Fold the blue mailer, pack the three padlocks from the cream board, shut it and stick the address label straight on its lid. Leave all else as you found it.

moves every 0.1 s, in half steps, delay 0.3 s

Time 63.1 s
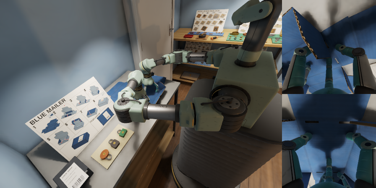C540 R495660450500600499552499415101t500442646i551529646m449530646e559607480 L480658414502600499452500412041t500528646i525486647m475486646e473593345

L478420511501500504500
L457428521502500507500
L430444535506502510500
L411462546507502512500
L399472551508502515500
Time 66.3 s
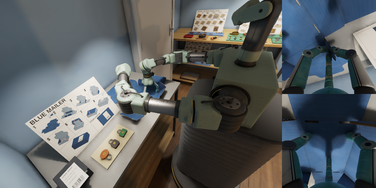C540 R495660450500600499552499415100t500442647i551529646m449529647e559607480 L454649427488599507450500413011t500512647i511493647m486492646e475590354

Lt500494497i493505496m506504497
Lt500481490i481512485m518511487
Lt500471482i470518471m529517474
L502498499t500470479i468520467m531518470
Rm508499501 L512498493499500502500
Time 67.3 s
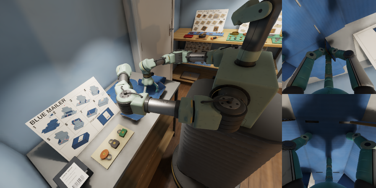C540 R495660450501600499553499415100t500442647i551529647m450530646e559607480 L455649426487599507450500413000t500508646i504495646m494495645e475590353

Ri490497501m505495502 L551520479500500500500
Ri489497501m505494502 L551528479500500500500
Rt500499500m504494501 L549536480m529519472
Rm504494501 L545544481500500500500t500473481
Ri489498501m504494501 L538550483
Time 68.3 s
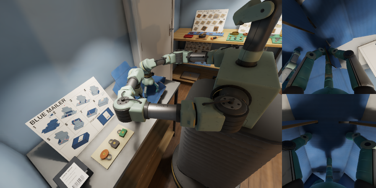C540 R496660450500600499554499416100t500442646i551528646m450530647e559607480 L471654419481598511451500413000t500507645i503494645m494495644e472592344

hold
Ri489500501 L498514499501502498500
Rm505493500
hold
Rt500500501
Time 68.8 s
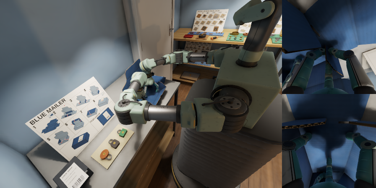C540 R496660450500600499554499416100t500442646i551528646m450530647e559607480 L473658418481598510451500413000t500507645i503494645m494495644e473594344

hold
R501508502t500492501i497504502m497497501
R501474502t500490501i498505502m496498502
R501438502t500489500i499506501m495499501
R502402501t500496499i503505500m495501500
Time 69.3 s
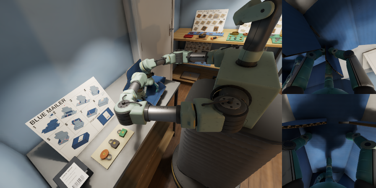C540 R496660450501600499554499416099t500442647i550529646m450529646e559607480 L473659418481597511450500413000t500507645i503494645m494495644e472595343

R510386501503496505500t500501499i507501499m497504499
R526394505508484510500i507499499m498505499
R537414508510474517500i506499499
R548434513513466520500i503499499
R552450514516462523500
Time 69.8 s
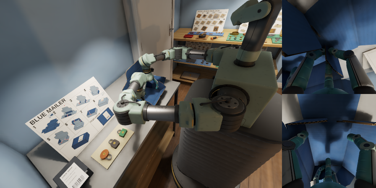C540 R496649451500600500553500415111t500433647i551534648m444529647e558598482 L472659419481597511450500413000t500507645i503494645m494495644e472594343

R556462513518462524500
R556472513520462524500e558516537
R558482514523462523500e558526532
R558498516525464523500e562538531
R558512516527466524500
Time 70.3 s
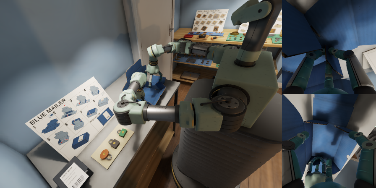C540 R505635453483598508571518432114t500434647i556533647m444533647e570592492 L472659419481597511450500413000t500507645i503494645m494495644e472595343

R551528512523472521500
R535540508517480513500
R520548503
R508552500
R502544499
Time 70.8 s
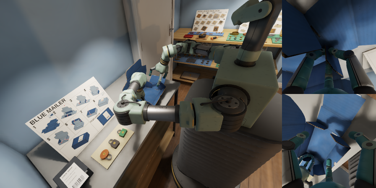C540 R516636457465592518580540454114t500434647i557533646m444533647e582600497 L472659419480597511450500413000t500507645i503494645m494495644e472595343

R501528498
hold
hold
hold
hold
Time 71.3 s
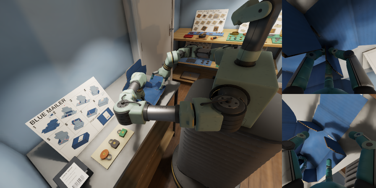C540 R517644457463591520580542458114t500434647i557533646m444533647e584607497 L472659419481597511450500413000t500507645i503494645m494495644e472595343

hold
hold
R499500498
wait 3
Ri494496500m506496500
Ri481489501m519489501
Ri486492503m514492503
Ri484491501m516490501
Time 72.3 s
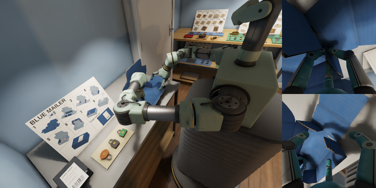C540 R517645457463591520580542458114t500434647i556533646m444533647e584607496 L472659419481597511450500413000t500507645i503494645m494495644e472595343

Ri485491500m515491500
Ri484491498m517490498
Ri485492498m515492498
Ri486492498m514492498
Ri487493498m513493498
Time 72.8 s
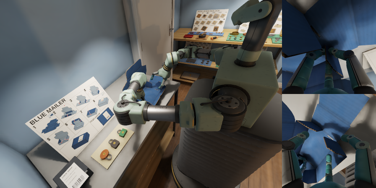C540 R517645457463591520580542458080t500434647i534520648m466519648e584607496 L472659419481597511450500413000t500507645i503494645m494495644e472595343

Ri488493497m513493497
Ri488493497m513493496
Ri488493496m513492495
Ri488493496m512493495
Ri488493495m511494495
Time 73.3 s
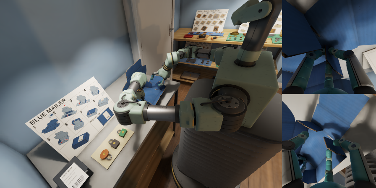C540 R517645457463591520580542458050t500434647i515509645m486508645e584607496 L472659419481597511450500413000t500507645i503494645m494495644e472595343

Ri487493494m513494494
hold
Ri488497494
hold
R496500501m512498493
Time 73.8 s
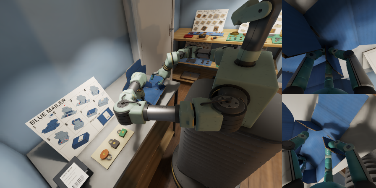C540 R517645457463591520580542458037t500434647i508502643m493501643e584607496 L472659419480597511450500413000t500507645i503494645m494495644e472595343

R484504506501502502500
R474510512
R467512514503502505500
R467516516e494538486
R469520514503500505500e497540487
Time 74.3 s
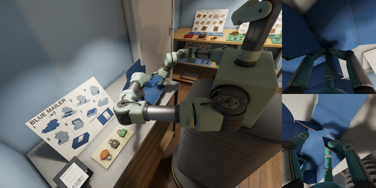C540 R516646458463591520580542457037t500434647i508500644m494500643e584608496 L472659419480597511450500413000t500507645i503494645m494495644e472595343

R471522515502502507500e500542485
R472524513503506511500
R477522508503506513500
hold
hold
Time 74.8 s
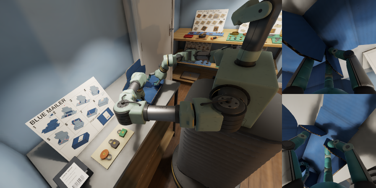C540 R509649461460589522578546457037t500434647i508500644m494499643e583613494 L472659419480597511450500413000t500507645i503494645m494495644e472595343

R498502499
hold
hold
R498502501497496495500 L502506499499498498500
R497502503496492491500 L502504499
R497504503495492486500 L502502499499496498500
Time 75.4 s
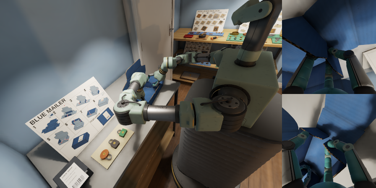C540 R507651462456587523575550456037t500434647i508500644m494499643e584618493 L472659419480597511450500413000t500507645i503494645m494495644e472595343

R499506502495496486500 L502500499
R498508499495498488500 L502498499499496498500
R500510500495500488500 L502498499
R500510500494500490500 L502498499
Rt500504501
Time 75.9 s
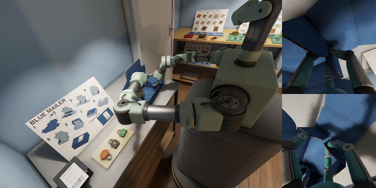C540 R506652463460590520579544458037t500434646i508500644m494499642e583616493 L472659419480597511452500413000t500507645i503494645m494495644e472594343

hold
Rt500506501
Rt500507501i488498494
Rm512498493
Rt500517501
Rt500525500
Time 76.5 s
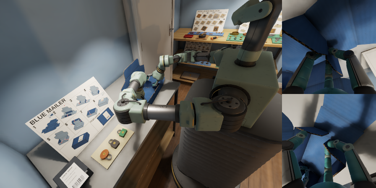C540 R506652463464591518580541457039t500431646i508500643m494499642e582615493 L472658419481598510453500412000t500507645i503494645m494495644e472594344

Rt500530499
Rt500530499
Rt500526501i488496493m512496493
Rt500520502m512495492
hold
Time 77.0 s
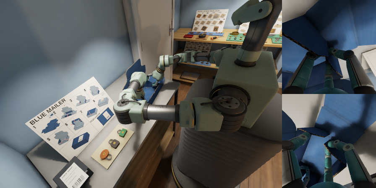C540 R506652463463591519580542457034t500439645i508502644m494501643e582615493 L472658419481598510453500412000t500507645i503495645m494495644e472594344

hold
hold
hold
R505494497506500514500
R505488495514500526500
R507488496514500526500
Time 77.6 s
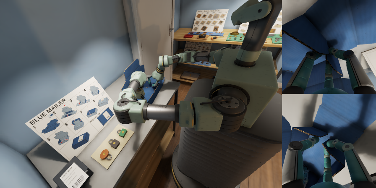C540 R506653463465592517581539456019t500462647i508497643m494497641e582615493 L472658419481598510453500412000t500507645i503494645m494495644e472593344

hold
hold
hold
hold
Rt500491499
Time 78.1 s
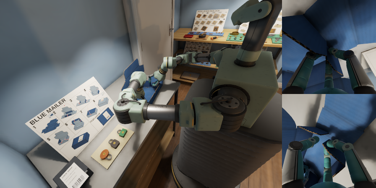C540 R507652463455586523576550459019t500462647i508498643m494497641e585618493 L472658419481598510453500412000t500507645i503494645m494495644e472593344

Rt500477499
hold
hold
hold
Rt500498500
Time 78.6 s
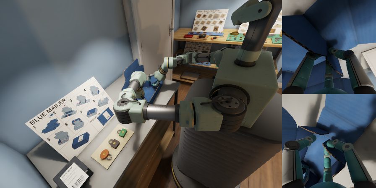C540 R507652463454586523576551459028t500448647i508498643m494497641e585618493 L472658419481598510453500412000t500507645i503494645m494495644e472593344

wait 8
R499500502491506494500
R497502503484510489500
R496508505482512483500
R497510503486508482500
R498510501
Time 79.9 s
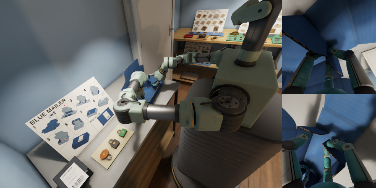C540 R507652463456587522576549457035t500438647i508497643m494497641e585618493 L472658419481598510453500412000t500507645i503494645m494495644e472593344

R499512498494500490500t500504500
Rt500506502
Rt500509503
Rt500510504
Rt500512504
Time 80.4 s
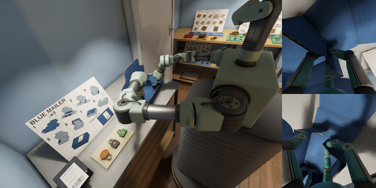C540 R506652464463591518577541451038t500434645i508497643m494497641e583615493 L472658419481598510453500412000t500507645i503495645m494495644e472594344

Rt500513503
R501512498499500498500
R502506499504500509500
R505500497507500519500
R505498497508500517500
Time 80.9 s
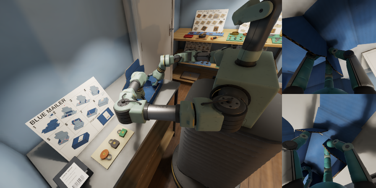C540 R506652463462590518576542451036t500437649i508498643m494498642e583615493 L472658419481598510453500412000t500507645i503494645m494495644e472594344

Rt500497495
Rt500495493
Rt500490494
Rt500497499
Rt500501502
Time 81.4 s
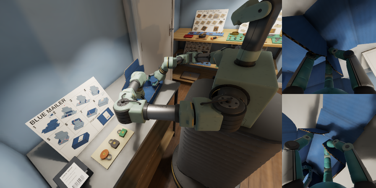C540 R507652463454586522572551454032t500442648i508498643m494497642e586618494 L472658419481598510453500412000t500507645i503494645m494495644e472593344

Rt500502503
hold
hold
hold
hold
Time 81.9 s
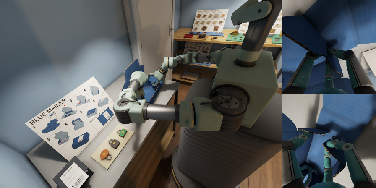C540 R507652463454586522572551453035t500438646i508498643m494497642e586618494 L472658419481598510453500412000t500507645i503494645m494495644e472593344

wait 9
R498500499493504494500
R496504501487510488500e485496496
R496508501484510483500
R496510501486506482500
R498510499492502485500
Rt500503501
Rt500506502
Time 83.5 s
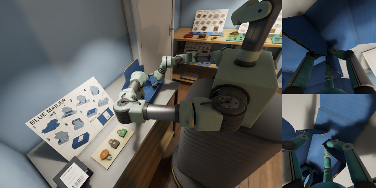C540 R506652464459589519573545449035t500437646i508497643m494497642e584617493 L472658419481598510453500412000t500507645i503494645m494495644e472593344

Rt500508503
Rt500511503
Rt500514503
hold
hold
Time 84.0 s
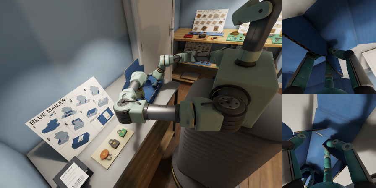C540 R506652464463591518574541447038t500433646i508497643m494497642e583616493 L472658419481598510453500412000t500507645i503494645m494495644e472594344

hold
R501512498502500507500
R503510497507502521500
R505508495507506529500
R507502496502514532500
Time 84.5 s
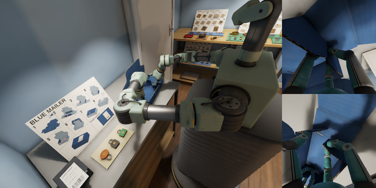C540 R506652464462591518574542447036t500436648i508498643m494498642e583616493 L472658419481598510453500412000t500507645i503494645m494495644e472594344

R507500498492524529500t500496496
R504500499485532523500t500489494
R502500499479536515500t500491496i488501495
R501500498478534506500t500498500e494512492
R498500499476524489500t500503502
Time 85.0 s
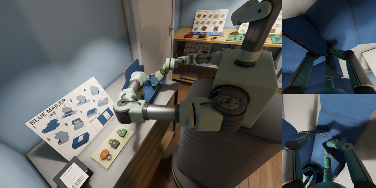C540 R506652464448582524562555444031t500444649i508497642m494497642e589622493 L472658419481598510453500412000t500507645i503494645m494495644e472593344

R496500499476514473500i488502495
R496500501478508461500
R496498499477504456500
R496498499479500455500
R499498498481496455500
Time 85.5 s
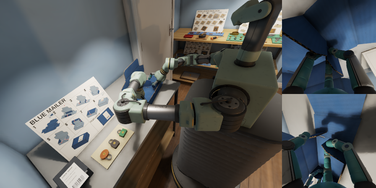C540 R506653464454587521550544425036t500438646i508495642m494497642e585620493 L472658419481598510453500412000t500507645i503494645m494495644e472593344

R499498496489482464500
R499498496496470476500
R502500494502458486500
R502500494505452491500e489514489
R502500494506450491500
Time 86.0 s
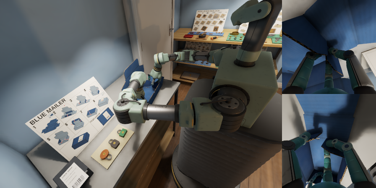C540 R506653464479597510559521422036t500438646i508495642m494497641e578612492 L472658419481598510453500412000t500507645i503494645m494495644e472593344

R500500494506450493500
R501500490508450494500
R499500487507450496500
R498500483507448496500
R498500479507448496500
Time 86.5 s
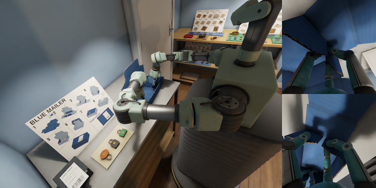C540 R506653463484598507581517445036t500438646i508496642m494496641e576612491 L472658419481598510453500412000t500507645i503494645m494495644e472593344

R498500477507448496500
R498500477507452496500e484518483
R498500483505464497500
hold
hold
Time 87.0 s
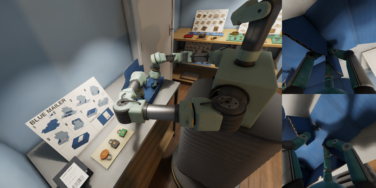C540 R505653461484598507596517476036t500438646i508496642m494496641e574614489 L472658419481598510453500412000t500507645i503494645m494495644e472593344

hold
hold
Rt500490500
Rt500493501
Rt500494501
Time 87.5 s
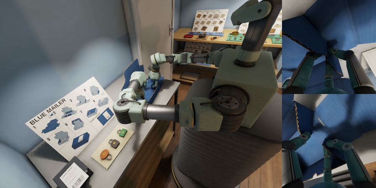C540 R505653459484598507598517492035t500438646i508496642m494496641e573615488 L472658419481598510453500412000t500507645i503494645m494495644e472593344

Rt500495501
Rt500494500
Rt500492499
Rt500490498
R502500499t500488497
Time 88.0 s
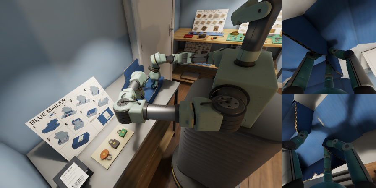C540 R505653459484598507598517492040t500431648i508496642m494496641e573615488 L472658419481598510453500412000t500507645i503494645m494495644e472593344

hold
hold
hold
hold
Rt500503500
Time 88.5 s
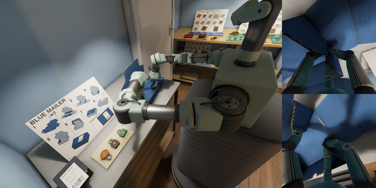C540 R505653459484598507598516492050t500417645i508496642m494496641e573615488 L472658419481598510453500412000t500507645i503494645m494495644e472593344

Rt500515501
hold
Rt500511501
Rt500506500
Rt500505500
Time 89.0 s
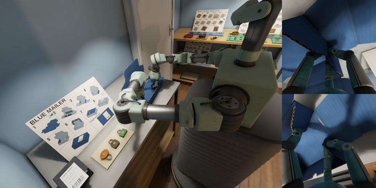C540 R505653459484598507598517492047t500421646i508496642m494496641e573615488 L472658419481598510453500412000t500507645i503494645m494495644e472593344

hold
hold
hold
hold
R504500501504510509500
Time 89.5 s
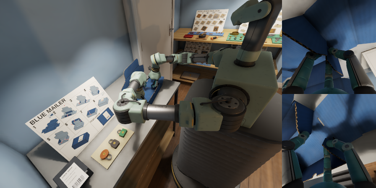C540 R505653459484598507598517492038t500435646i508496642m494496641e573615488 L472658419481598510453500412000t500507645i503494645m494495644e472593344

R505502504505520518500
R509502506507528527500
R508502508506530531500
R510502509505530535500
R508504508505530536500
